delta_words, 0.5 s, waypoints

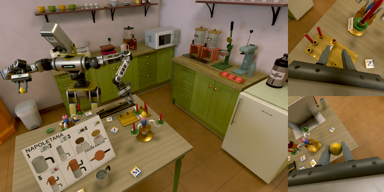R -879 572 979, 18 69 -70, -97 1 -25, 32. L -129 763 1083, 53 76 -39, -60 1 -80, 35. Base. Camera 914, -2 55 84, 100 3 0

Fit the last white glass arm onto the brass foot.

R right 0 close 10 L right 54 down 76 near 30 ccw 1 B500500500
